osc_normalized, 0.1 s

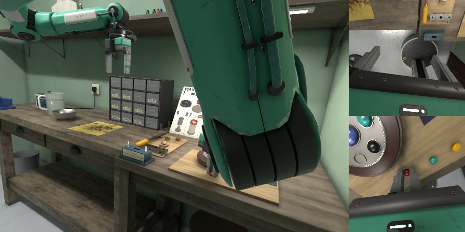R 541 -157 23, 0 0 -100, -26 -97 0, 13. L 477 278 328, 0 0 -100, 0 -100 0, 110. Base. Camera 5 -398 318, 77 60 -20, 62 -78 7

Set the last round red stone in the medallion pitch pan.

[0.000, 0.003, 0.035, -0.003, 0.003, -0.006, 1.00, 0.000, 0.000, 0.000, 0.000, 0.000, 0.000, -1.00, 0.000, 0.000, 0.000]
